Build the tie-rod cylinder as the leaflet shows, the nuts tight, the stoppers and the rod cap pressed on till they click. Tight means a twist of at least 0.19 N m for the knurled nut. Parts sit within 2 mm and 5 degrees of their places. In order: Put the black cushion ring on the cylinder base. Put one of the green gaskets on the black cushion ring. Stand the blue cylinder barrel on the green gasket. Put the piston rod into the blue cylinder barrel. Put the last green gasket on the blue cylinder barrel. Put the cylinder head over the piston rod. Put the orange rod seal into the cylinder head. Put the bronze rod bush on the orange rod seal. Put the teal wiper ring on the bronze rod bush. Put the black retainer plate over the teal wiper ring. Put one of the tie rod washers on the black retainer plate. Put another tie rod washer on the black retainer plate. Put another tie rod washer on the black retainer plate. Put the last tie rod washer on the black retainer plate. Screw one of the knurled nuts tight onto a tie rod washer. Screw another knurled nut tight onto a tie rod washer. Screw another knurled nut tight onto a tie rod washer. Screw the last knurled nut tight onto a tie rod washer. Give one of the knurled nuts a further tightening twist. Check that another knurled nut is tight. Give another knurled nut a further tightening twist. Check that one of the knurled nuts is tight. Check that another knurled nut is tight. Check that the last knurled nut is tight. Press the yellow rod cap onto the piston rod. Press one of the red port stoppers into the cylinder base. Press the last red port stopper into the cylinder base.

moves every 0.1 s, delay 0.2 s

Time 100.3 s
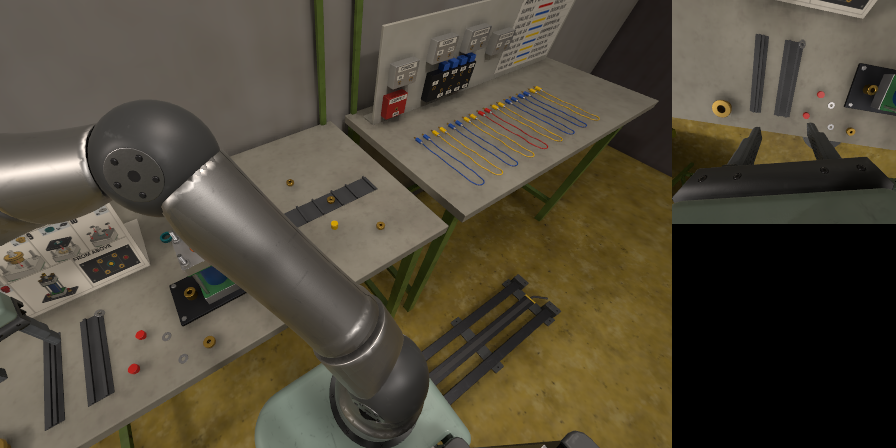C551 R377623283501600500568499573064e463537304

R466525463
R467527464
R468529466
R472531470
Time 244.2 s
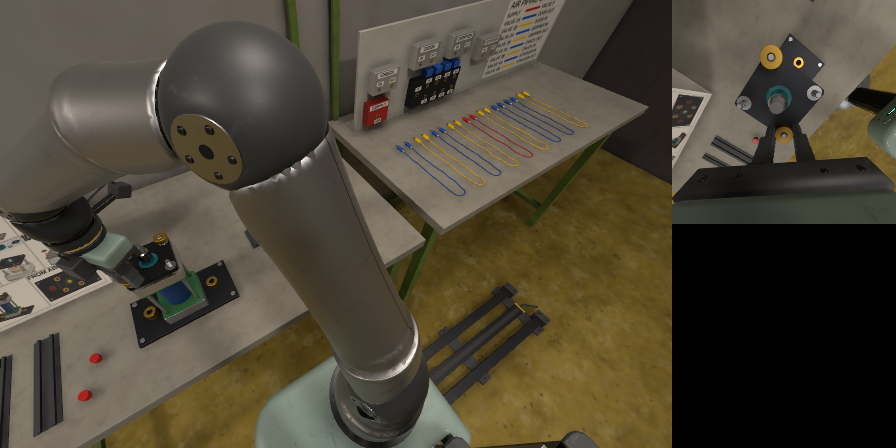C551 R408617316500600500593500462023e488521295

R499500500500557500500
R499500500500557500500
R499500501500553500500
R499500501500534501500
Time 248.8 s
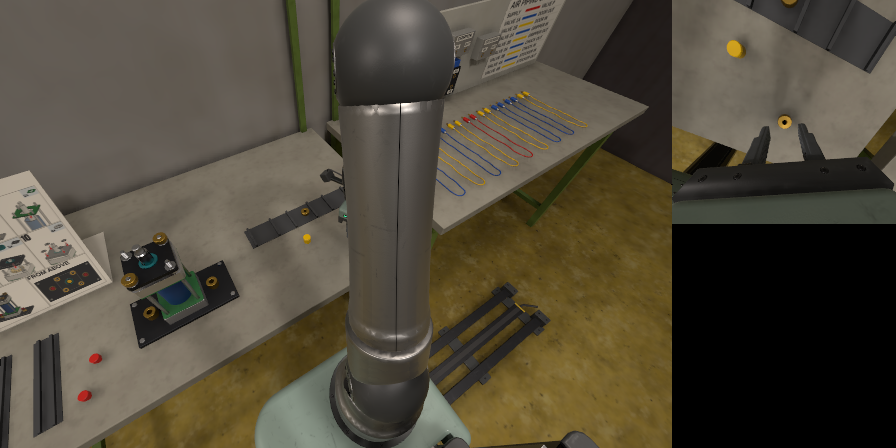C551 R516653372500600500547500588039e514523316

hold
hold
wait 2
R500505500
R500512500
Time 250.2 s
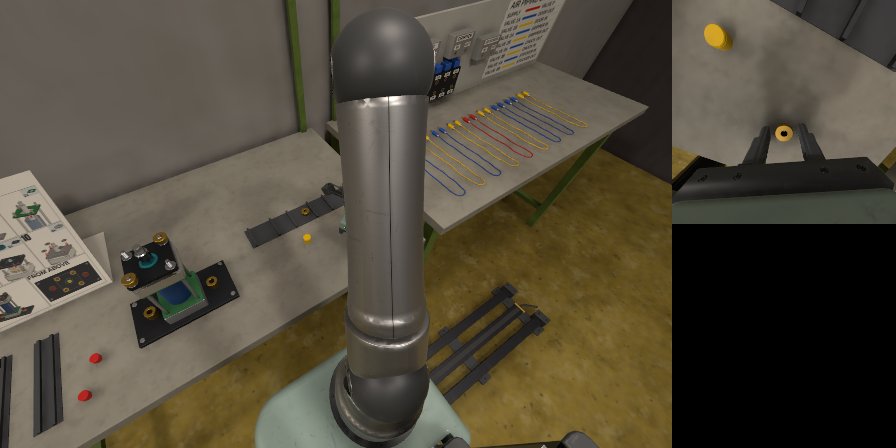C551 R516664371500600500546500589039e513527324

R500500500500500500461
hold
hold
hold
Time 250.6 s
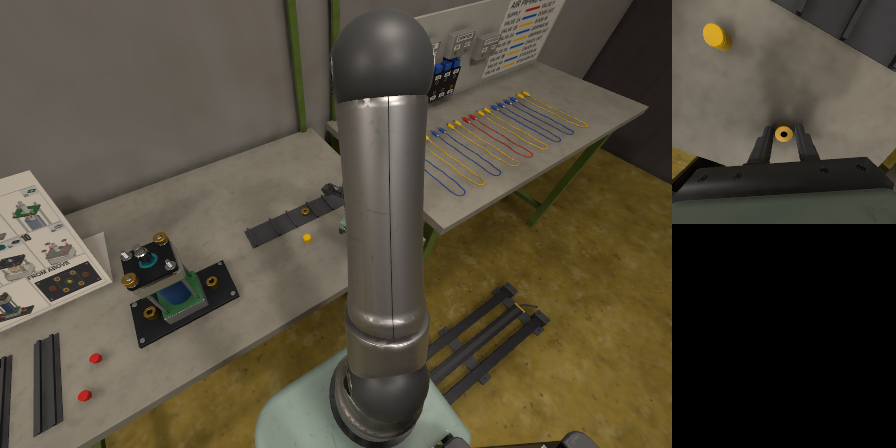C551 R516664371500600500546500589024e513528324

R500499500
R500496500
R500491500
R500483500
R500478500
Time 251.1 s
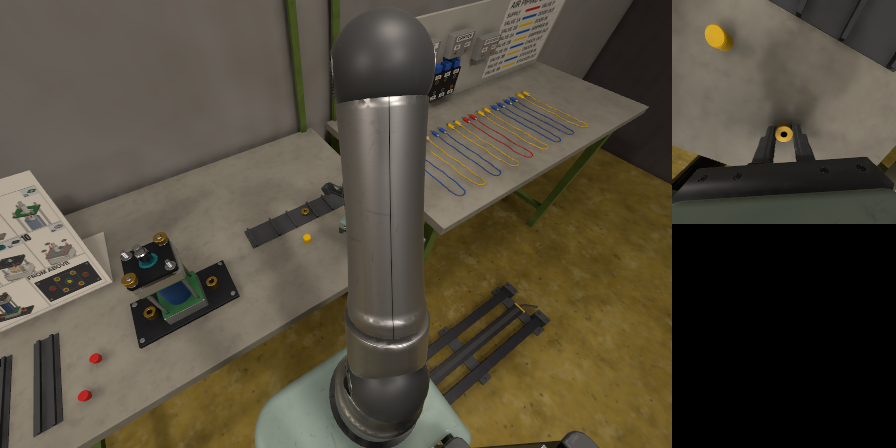C551 R516663371500600500546500589023e513527324

R500480500
R500486500
R500493500
R500498500
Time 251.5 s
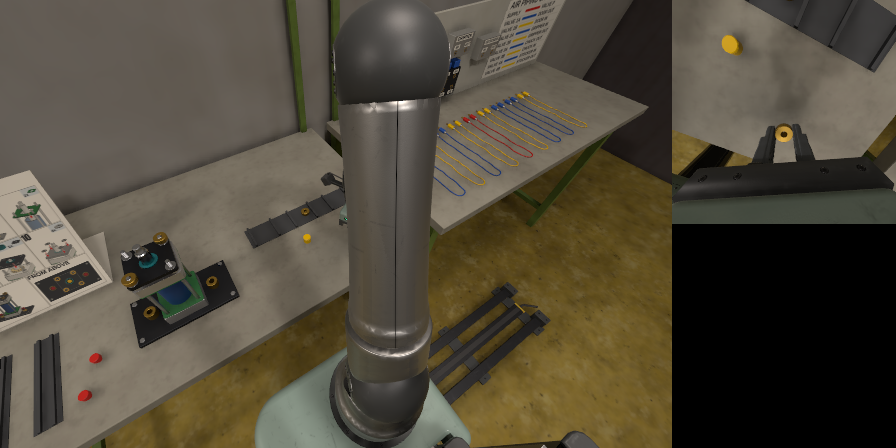C551 R516654372500600500546500589023e513524317

hold
hold
R499493499
R495485498500498500500
R486476493500491500500
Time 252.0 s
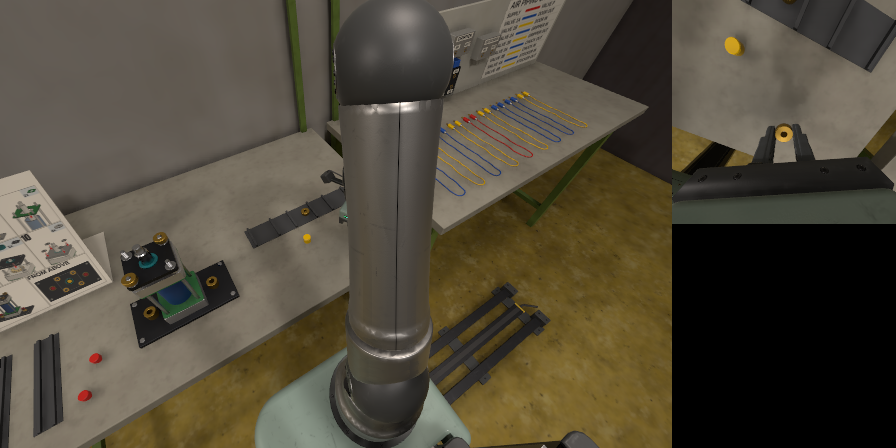C551 R516653371500600500546500589023e514523316

R477469488500483500500
R471468485500475500500
R467470484500469500500
R465474483500467500500
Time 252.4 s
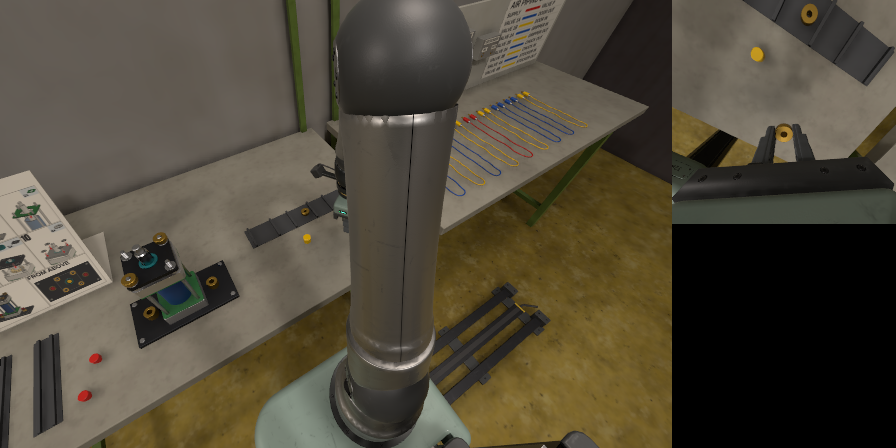C551 R510643369500600500534500594023e514519306

R464475481500467500500
R463477481499467500500
R463478482499467500500
R463479482500467501500
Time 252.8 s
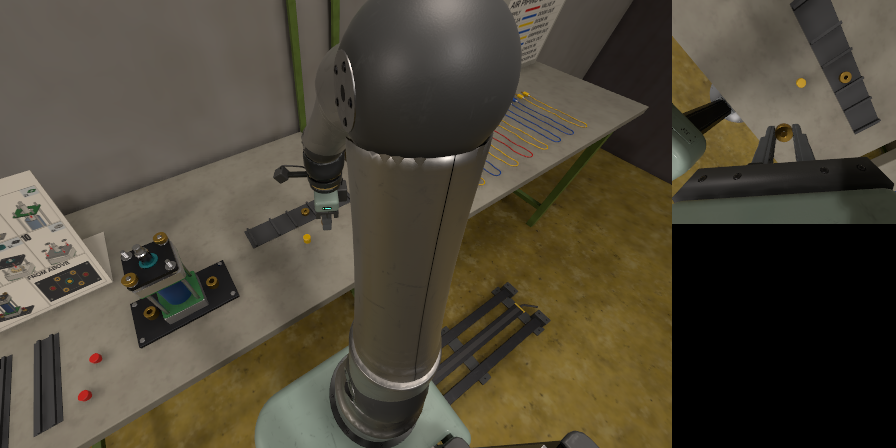C551 R495631361501600501486499599023e514515293

R462479481500467501500
R461481480499467500500
R461482481499467500500
R461483481500467500500
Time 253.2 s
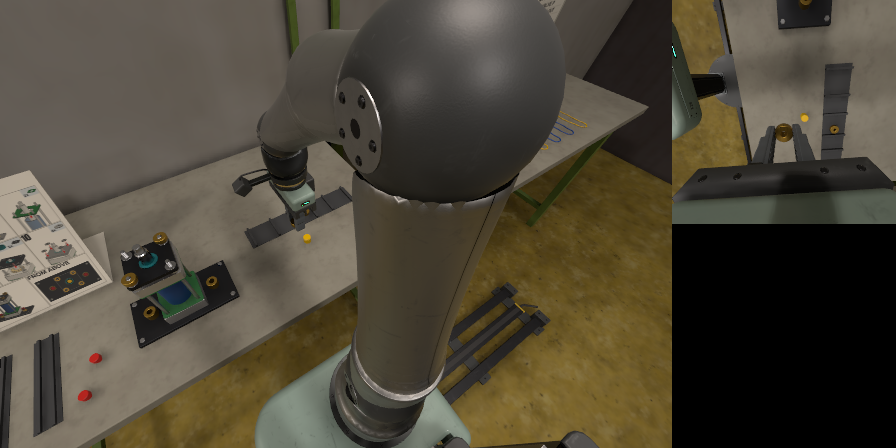C551 R478622353500600501439500579023e514514285

R461483480500467500500
R461484480500467500500
R460485480500468501500
R459487480500468501500
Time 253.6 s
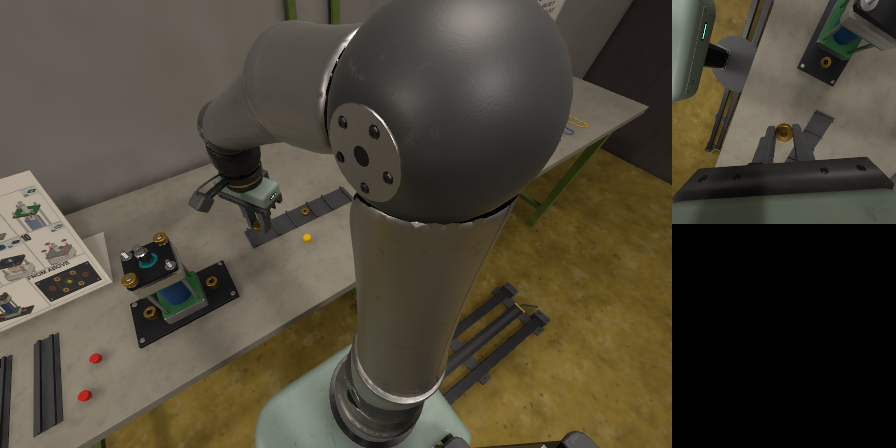C551 R461614344501600500408501540023e513514283

R459488479500467500500
R459491480500467500500
R459493479500468500500
R459500480499473500500
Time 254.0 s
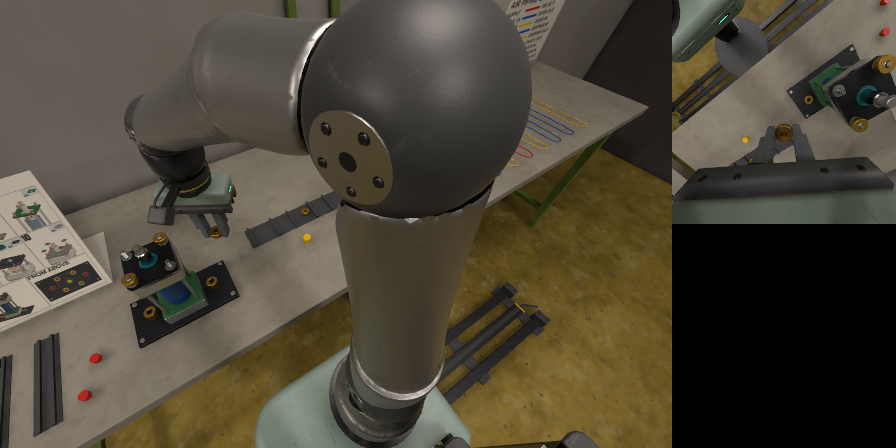C551 R443608335500600500400500490023e510515284

R462507481499479500500
R474511488500488501500
R488512494
R498508498
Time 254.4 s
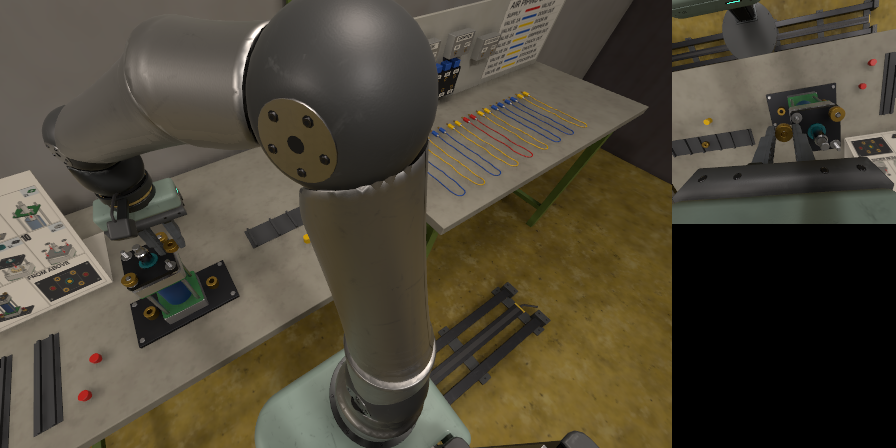C551 R426608327501600500413501451023e502517290

R500503500500500500500
hold
hold
hold
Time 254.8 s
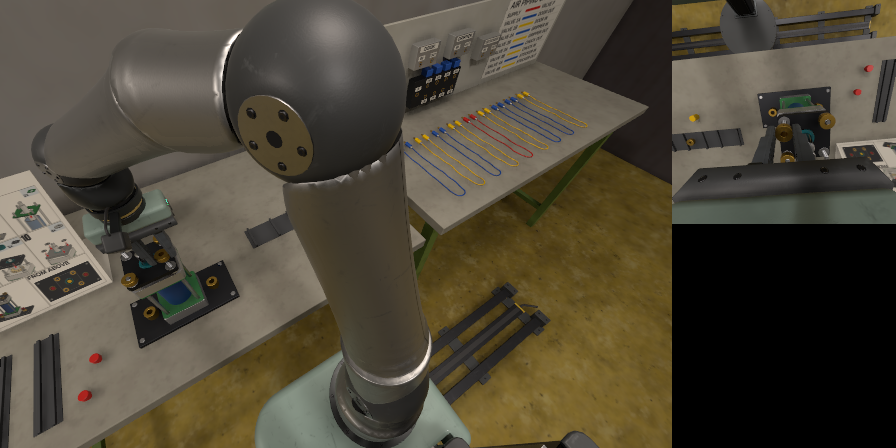C551 R422611325500600500415500447023e499517292

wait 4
R499502500
R499504500
R500506499
R500508499
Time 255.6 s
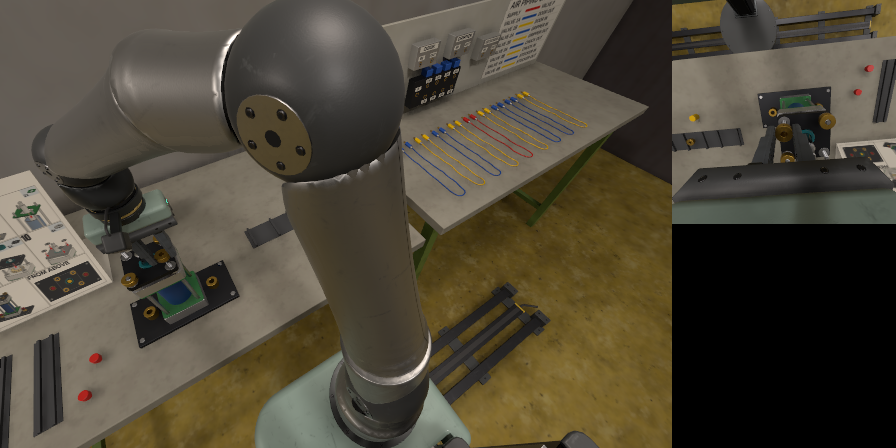C551 R422612325500600500415500447023e499517292

R500508500
R500508500
R500506500
R500504500
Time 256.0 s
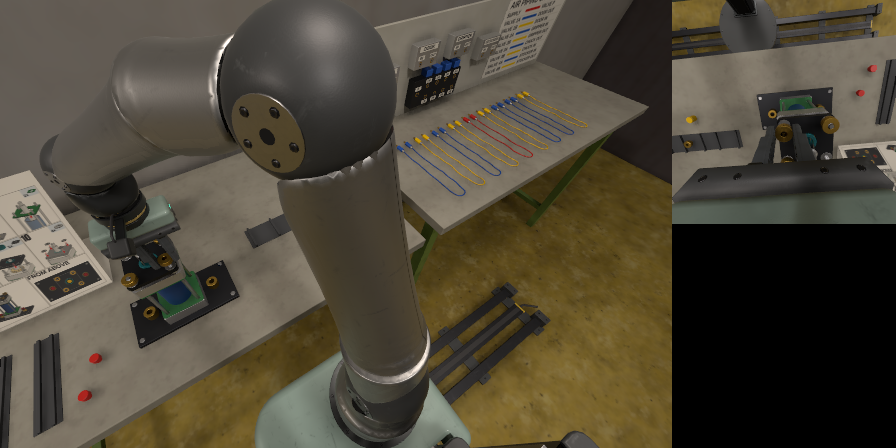C551 R422615325500600500415500447023e498518293

hold
hold
R499502500500523500500
R499502500500547500500
R500502500500556501500
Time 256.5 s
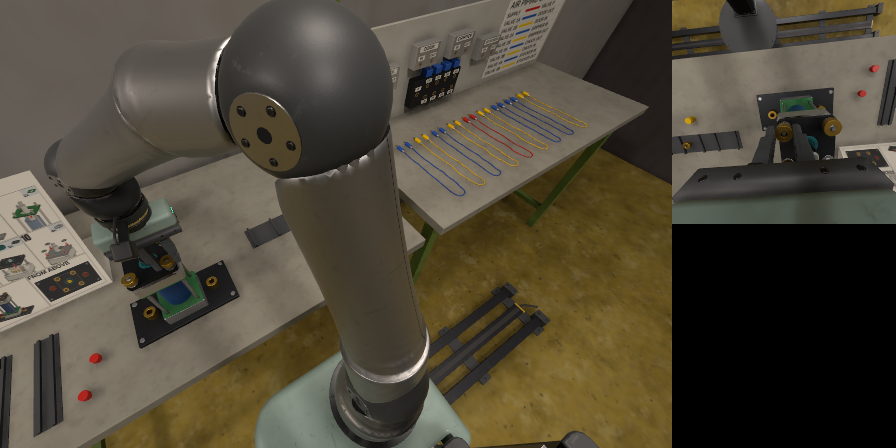C551 R422616325500600500415500447023e498518294

R500502501500557501500
R500501500500557500500
R500501500500556500500
R500501500500557500500
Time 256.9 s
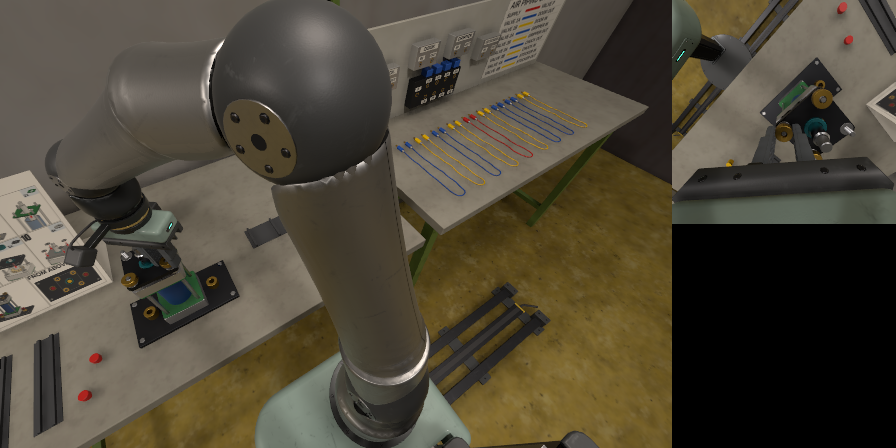C551 R422616325500600500402500522023e497518292

R500501500499557500500
R500501500499556501500
R500501500500556500500
R500501500500556500500
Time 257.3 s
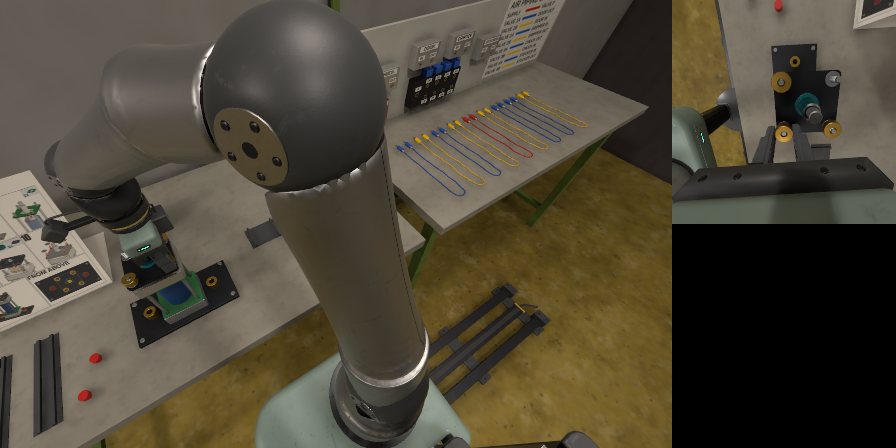C551 R423616325500600500452500588023e497518291

R500501500499556500500
R500501500499556500500
R500501500500556500500
R500501500500556500500
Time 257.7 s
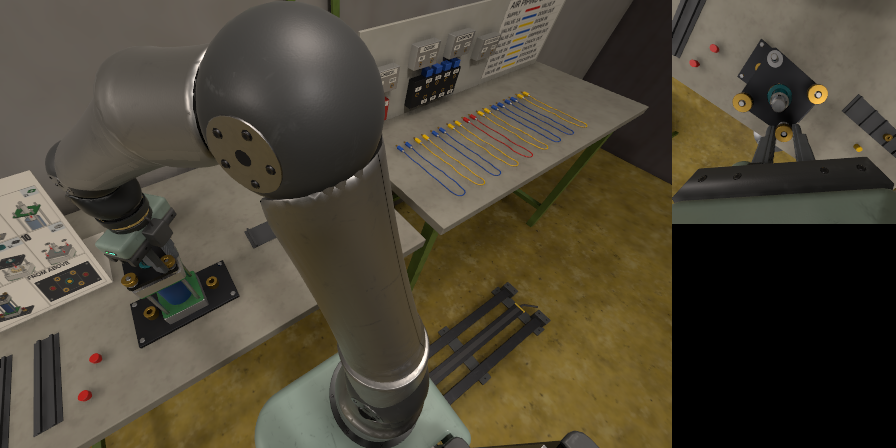C551 R422616325500600500535500594023e496518290

R500501499499556500500
R500501499499556500500
R500501499500556500500
R500501499500556501500
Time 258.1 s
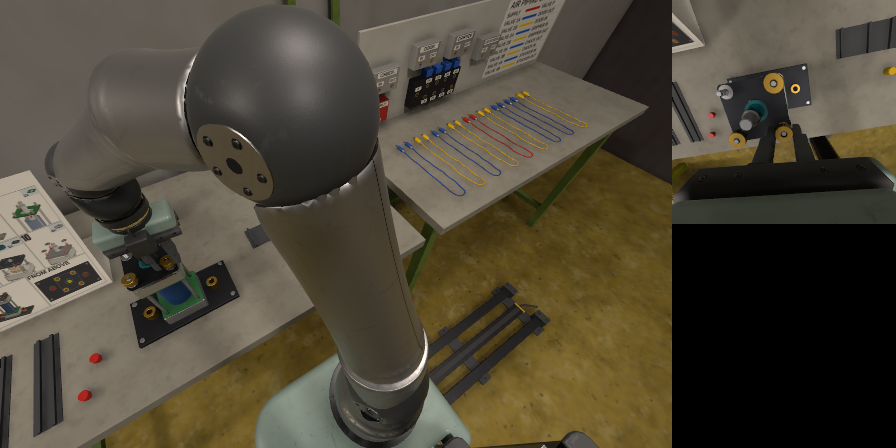C551 R422616325500600500593500536023e495518288

R500501499499556501500
R500501499499556500500
R499500499500556500500
R499500500500556500500
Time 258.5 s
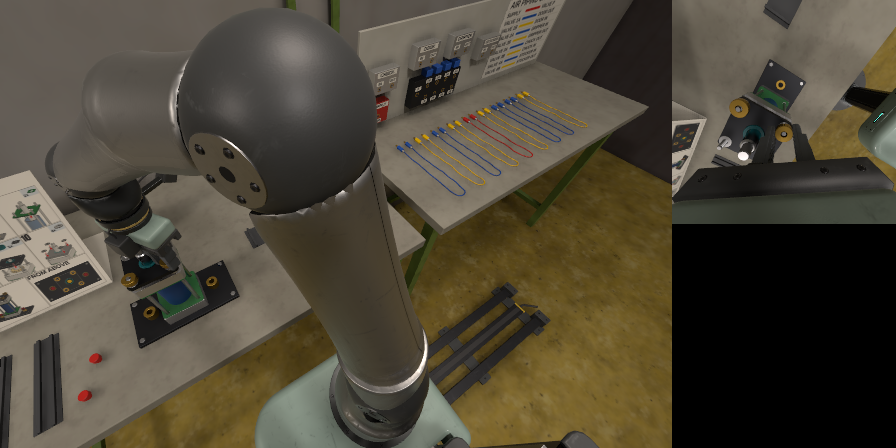C551 R422616325500600500588500453023e495518287

R499500500499556500500
R499500500500556500500
R499500500500552500500
R499500500500533501500
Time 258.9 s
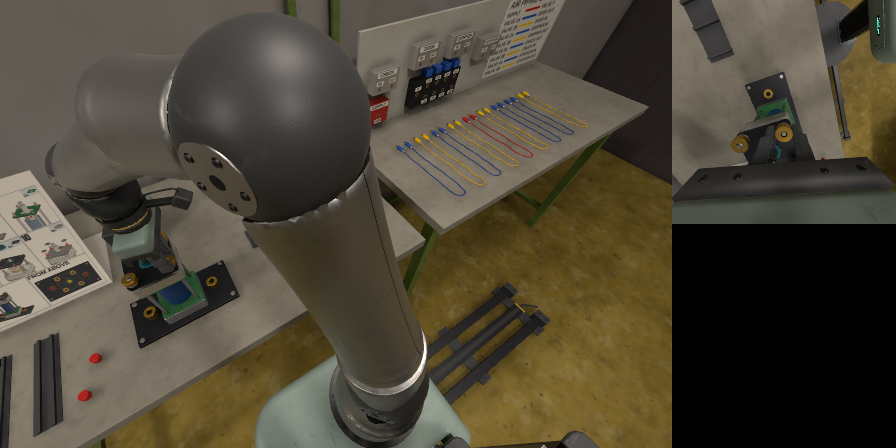C551 R422616325500600500523500403023e494518286

R499500500500512501500
hold
hold
R499500500500500500515
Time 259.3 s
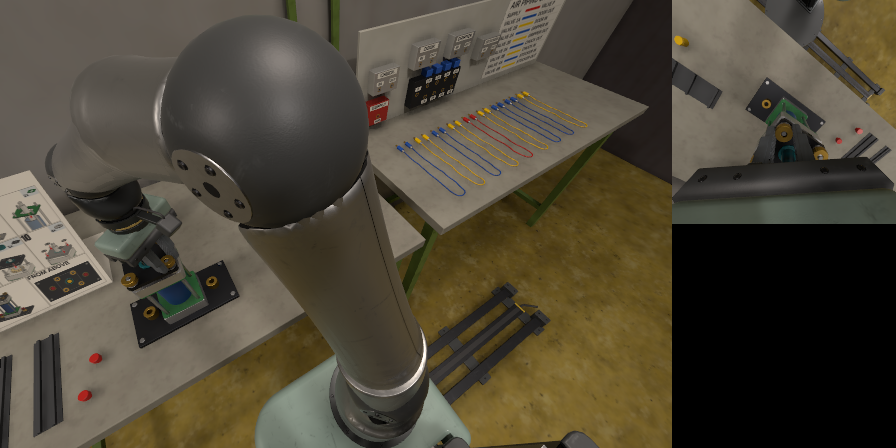C551 R422616325500600500472500404023e494518285

R499500500500500500509
hold
hold
R500500500500487500500
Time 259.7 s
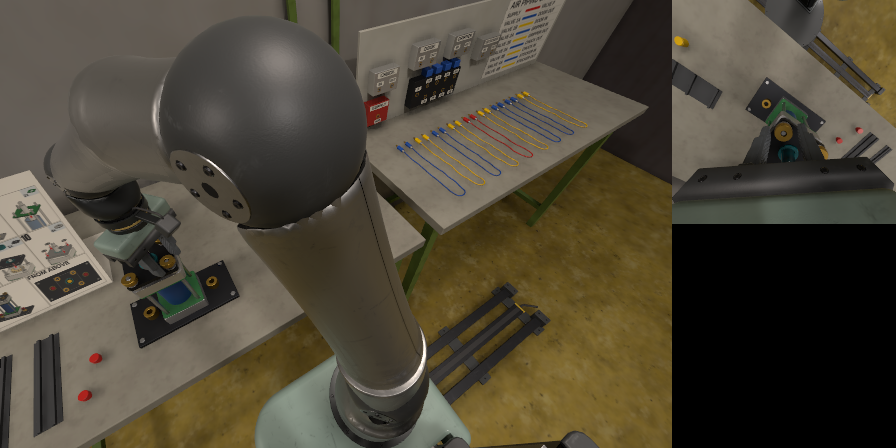C551 R422616325500600501472501404037e494518285

R500500500500464500500
R501500500500449500500
R501500500500444500500
R500500500500444500500
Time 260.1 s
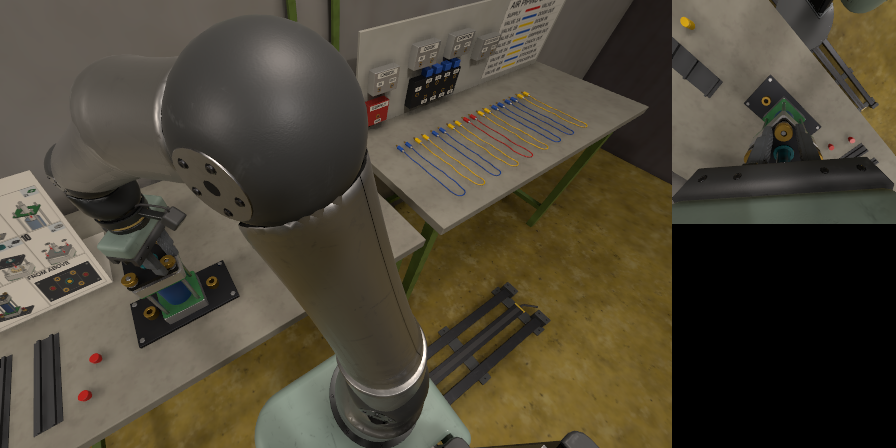C551 R422616325500600500497500400032e494518286

R500500500500444500500
R500500500500444500500
R500500500500444500500
R500500500500444500500
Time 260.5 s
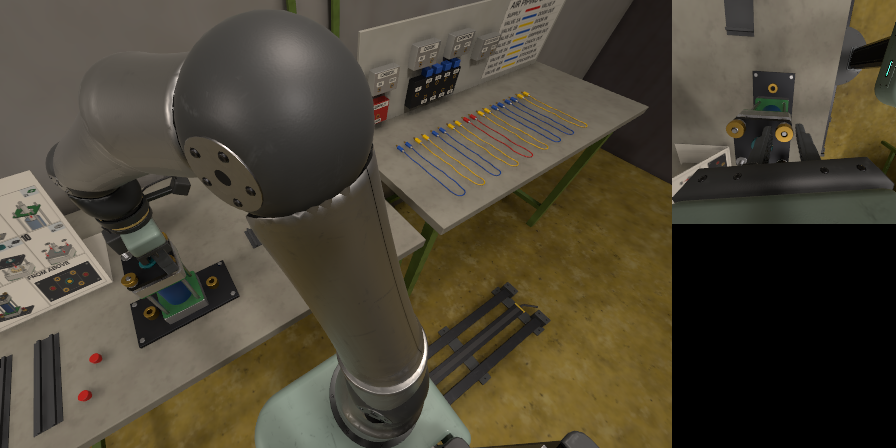C551 R422616325500600500573500432032e495518287

R500500500500444500500
R500500500500444500500
R500500500501444500500
R500500500501444500500
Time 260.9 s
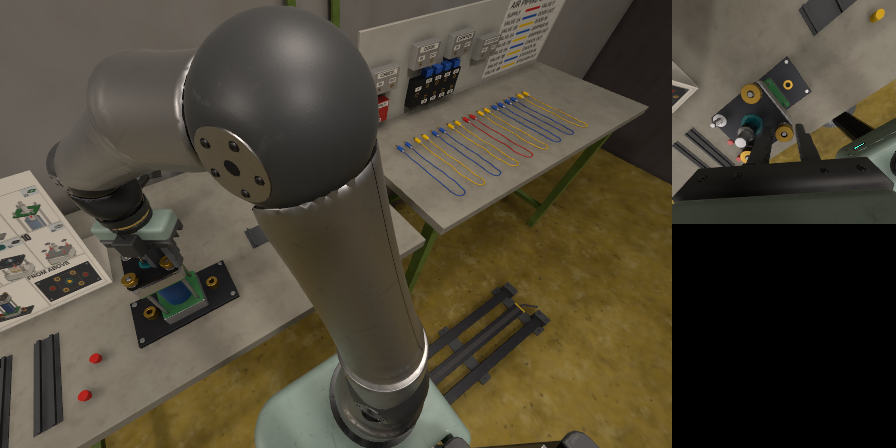C551 R422616325500600500599500511032e495518288

R500500500500444500500
R500500500500444500500
R500500500500444500500
R500500500500444500500
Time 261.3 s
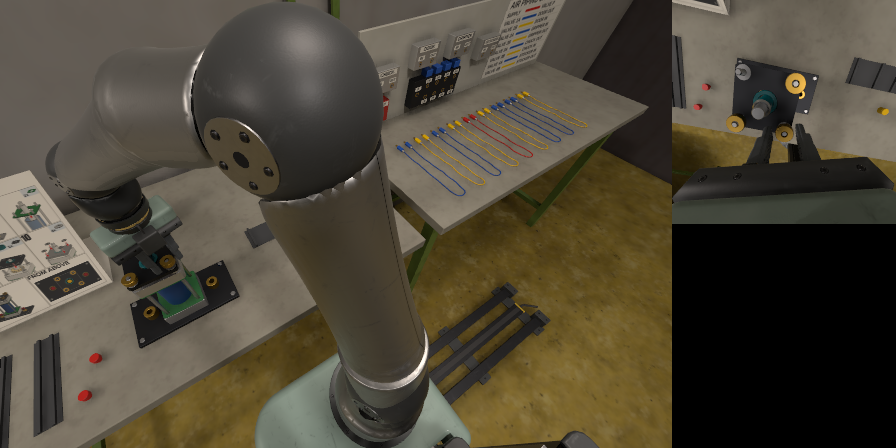C551 R422616325500600500557500582032e496518290

R500501500501444500500
R500500500501444500500
R500500500500444500500
R500500500500444500500
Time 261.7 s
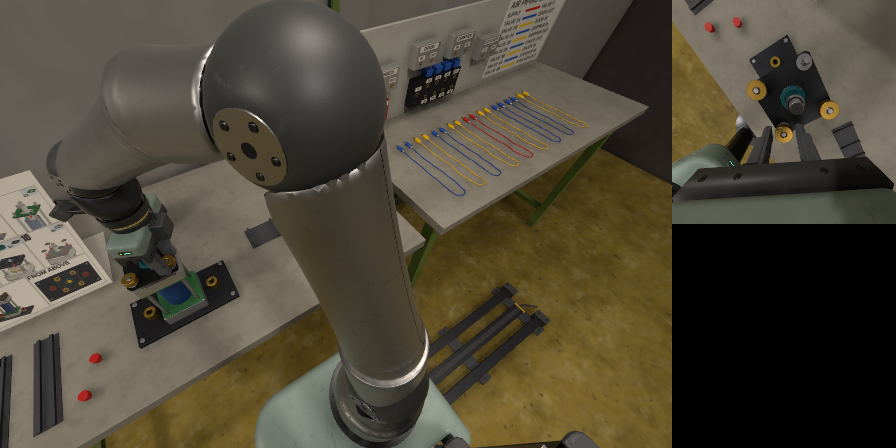C551 R422616325500600500476500597032e497518291

R500500500501444500500
R500500500501444500500
R500501500500444500500
R500500500500444500500
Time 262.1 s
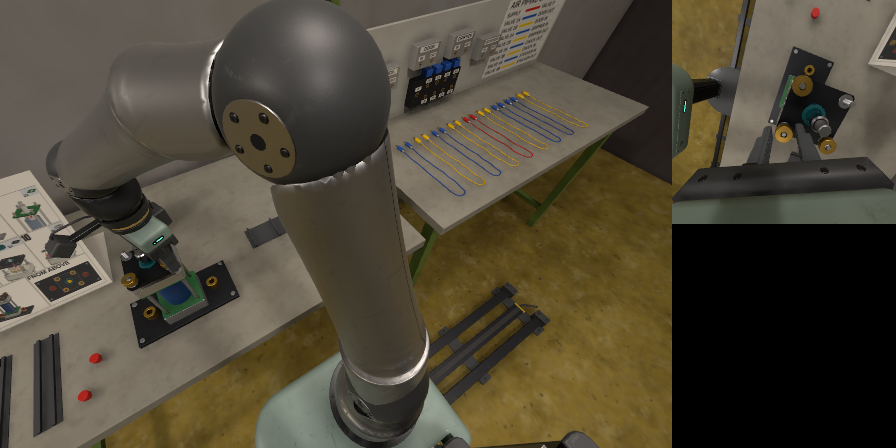C551 R422616325500600500411500546032e497518293

R500500500500444500500
R500500500500444500500
R500500500501444500500e501500500
R500500500501457500468
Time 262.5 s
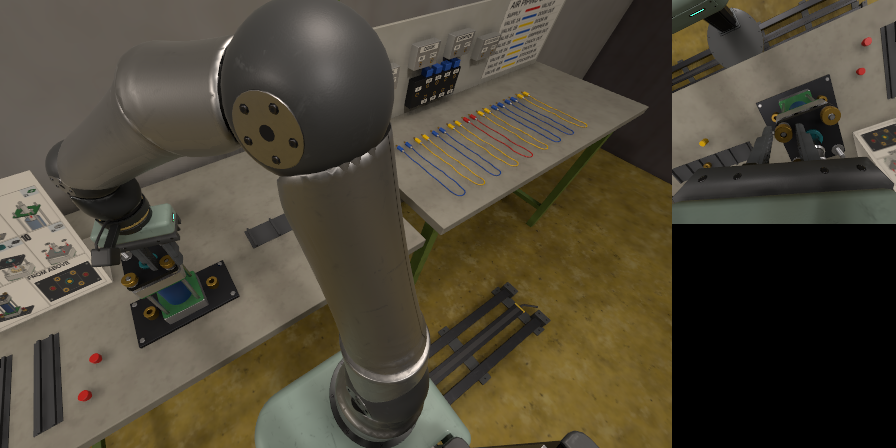C551 R422616325500600500407500463032e498518295

R500500500500479500500
hold
hold
R500500500500513500500
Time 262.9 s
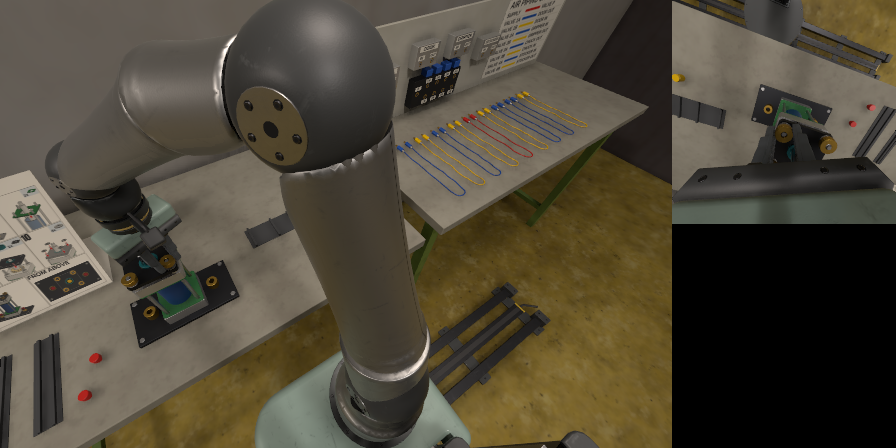C551 R422616325500600500445500416024e498518295

R500500500500536500500
R500500500500552501500
R500500500500556501500
R500500500499556500500
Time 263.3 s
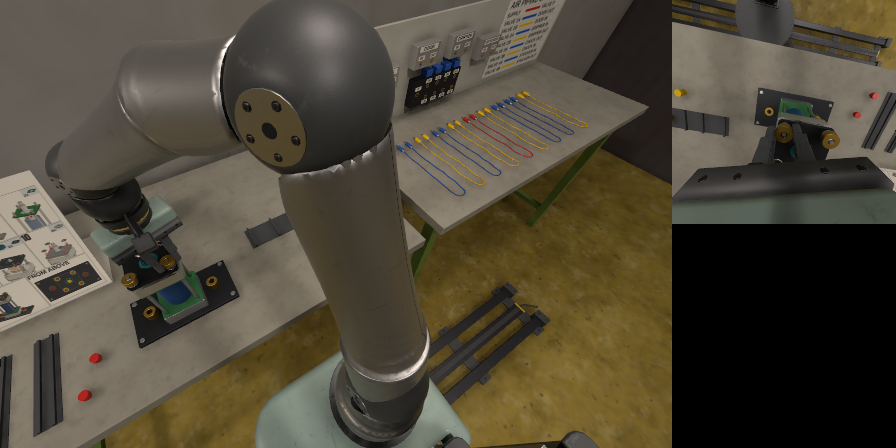C551 R423616325500600500426500432023e498518294

R500500500499556500500
R500500500500556500500
R500500500500556500500
R500500500500556500500
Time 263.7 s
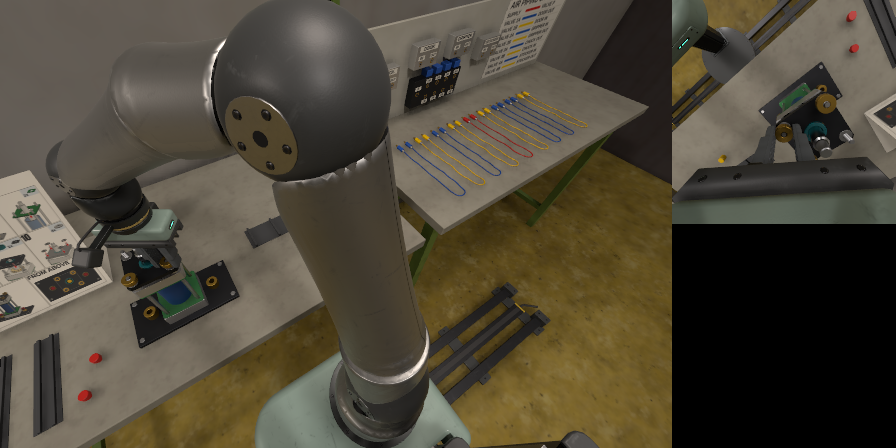C551 R423616325500600500401500511023e497518293

R500500500500557500500
R500500500500557500500
R500500500500556500500
R500500500500556501500
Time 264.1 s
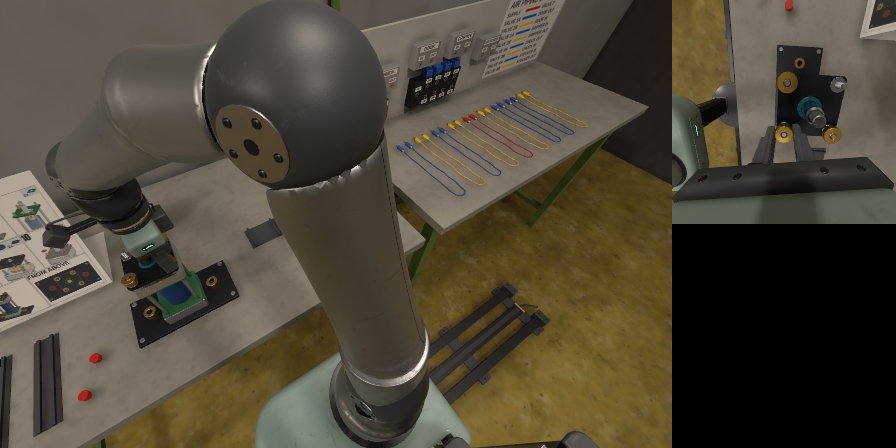C551 R422616325500600500444500583023e497518291

R500500500500556500500
R500500500500556500500
R500500500500556500500
R500500500499557500500
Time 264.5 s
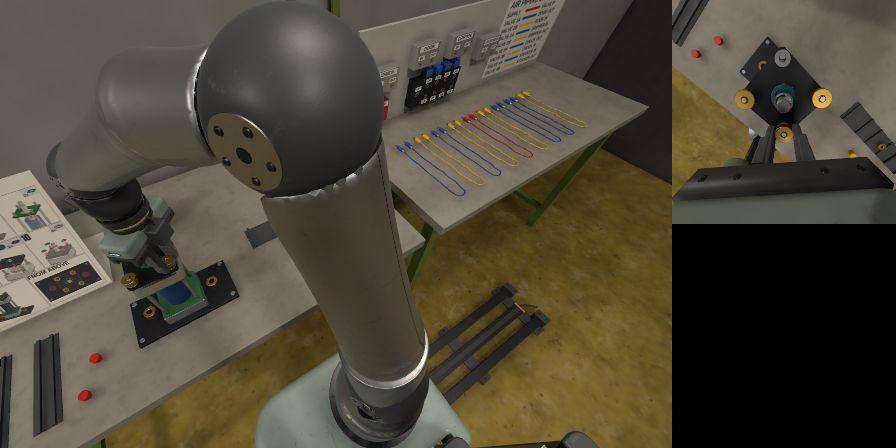C551 R422617325500600500525500597023e496518290

R500500500499557501500
R500500500500556501500
R500500500500556500500
R500500500500556500500
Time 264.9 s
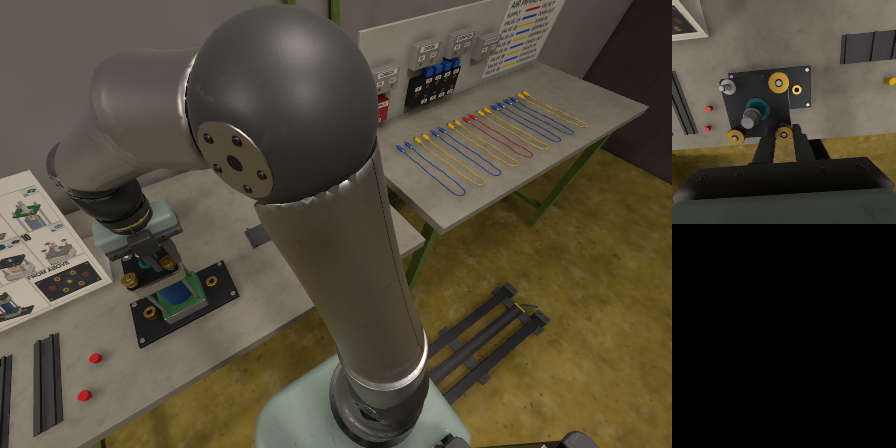C551 R423617325500600500590500544023e495518289

R500500500500556500500
R500500500500556500500
R500500500500557500500
R500500500500557501500
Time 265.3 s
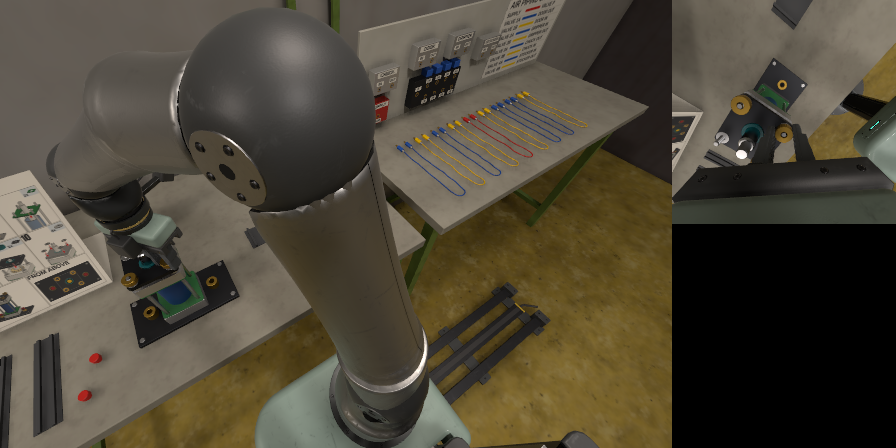C551 R423617325500600500592500461023e495518287

R500500500500556501500
R500500500499556500500
R499500500499556500500
R499500500500544500500
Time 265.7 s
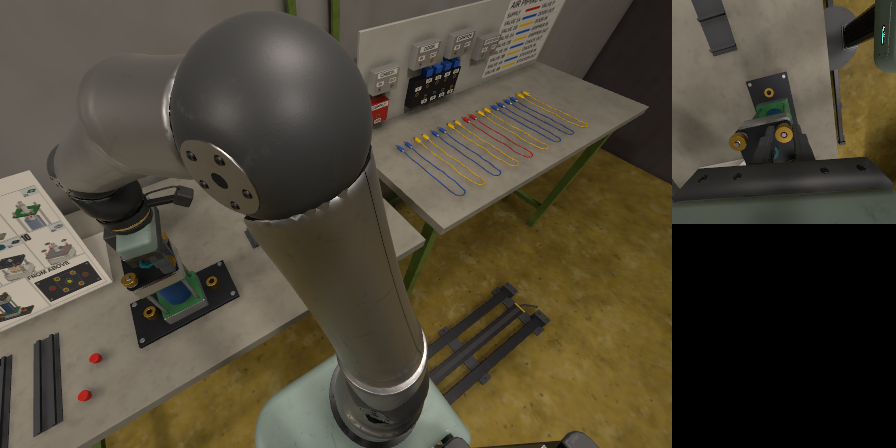C551 R423617325500600500531500405023e494518286

R499500500500521500500
hold
hold
R500500500500500500514
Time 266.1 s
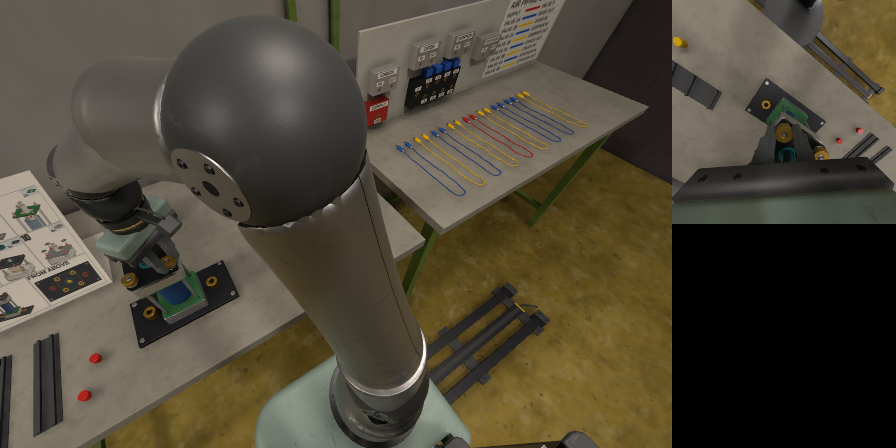C551 R422617325500600500471500404023e493518285

R500500500500500500509
R500500500500499500500
hold
R500500500500496500500
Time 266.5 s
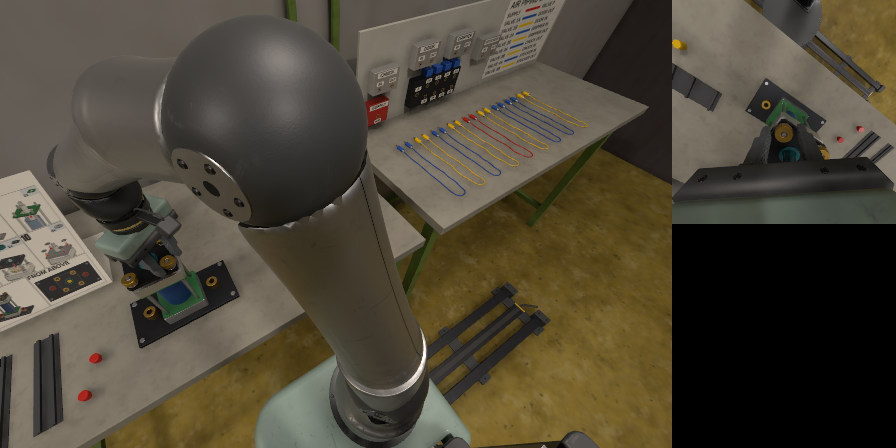C551 R423617325500600500470500405032e494518285

R500500500500476500500
R500500500500455500500
R500500500500446500500
R500500500500444500500
